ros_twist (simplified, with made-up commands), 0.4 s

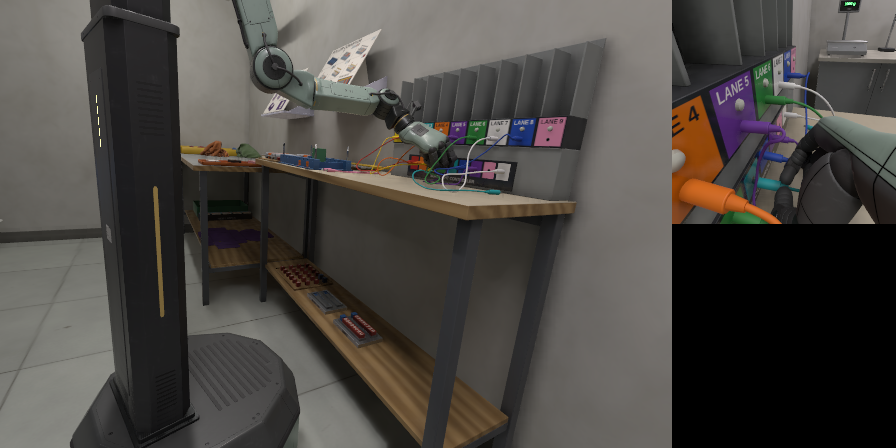R 604 -345 895, 55 -17 -82, -30 -95 0, 0, tips 22 42 129, 25 65 131, 8 54 78, -14 51 68. Base. Camera -312 -827 934, 69 69 -23, 72 -69 7

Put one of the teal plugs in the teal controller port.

twist: {linear: {x: 0.013, y: -0.004, z: 0.001}, angular: {x: 0.00, y: 0.00, z: 0.00}}
gripper: {position: 0.000}
thumb: {thumb_x: 0.002, thumb_y: 0.004, thumb_z: -0.001}
index: {index_x: 0.000, index_y: -0.004, index_z: -0.003}
middle: {middle_x: 0.000, middle_y: 0.000, middle_z: -0.003}
ring: {ring_x: 0.000, ring_y: 0.000, ring_z: 0.002}
cmd_vel: {linear: {x: 0.000, y: 0.000}, angular: {z: 0.000}}
